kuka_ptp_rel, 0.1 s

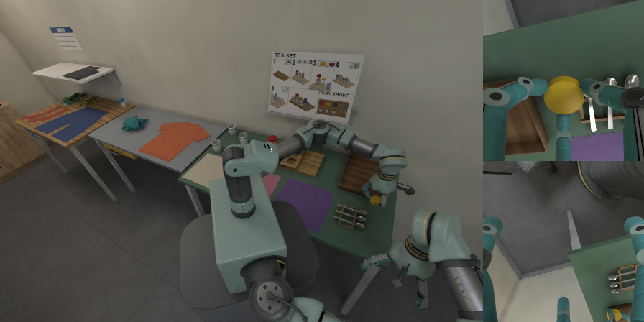R joints 97 44 -75 119 -124 132 120, 410 -192 197, 0 0 -100, 0 100 0, 142, tips 0 -82 147, 71 41 147, -71 41 147. L joints 97 21 -103 75 -113 96 -89, 599 120 83, 5 0 -100, -39 -92 -2, 43, tips 0 30 146, 25 -15 146, -25 -14 146. Torso joints 272. Base. Camera 17 -368 892, 5 75 -66, 98 -18 -13

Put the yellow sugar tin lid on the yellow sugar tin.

L: PTP_REL {A1 0.58, A2 2.11, A3 -0.02, A4 2.94, A5 -0.34, A6 0.17, A7 1.68}
L: GRIP(27.7)
